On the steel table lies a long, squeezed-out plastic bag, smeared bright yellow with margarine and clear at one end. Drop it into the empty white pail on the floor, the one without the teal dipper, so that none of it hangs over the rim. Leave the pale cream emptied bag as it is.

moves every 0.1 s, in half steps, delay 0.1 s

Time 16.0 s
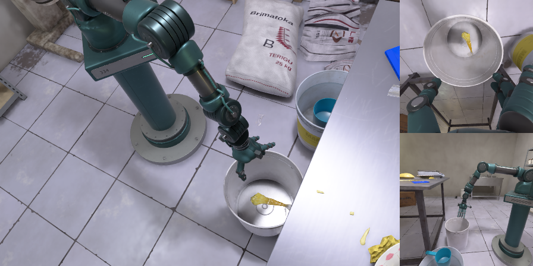C559 R493764358517598488558500581104t500438645i535603629m512561647r488560647l465603629

R488484505500500500500
R494494503
hold
hold
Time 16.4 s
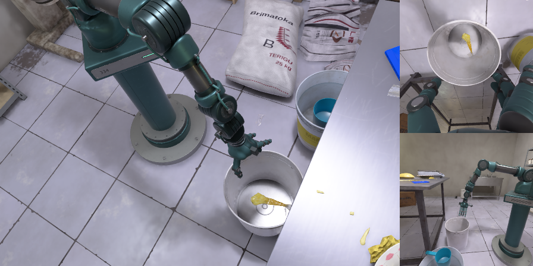C559 R491761359517598488558500581104t500438645i535603629m512561647r488560647l465603629

hold
hold
hold
hold
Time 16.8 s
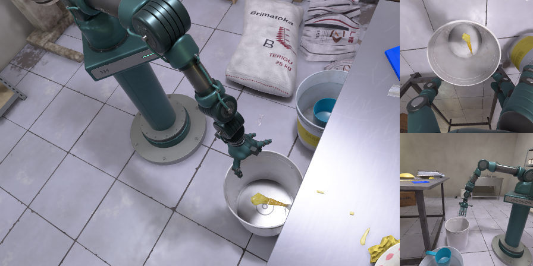C559 R491761359517598488558500581104t500438645i535603629m512561647r488560647l465603629

hold
hold
hold
hold
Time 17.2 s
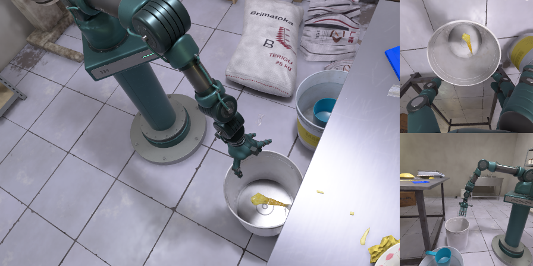C559 R491761359517598488558500581104t500438645i535603629m512561647r488560647l465602629

done
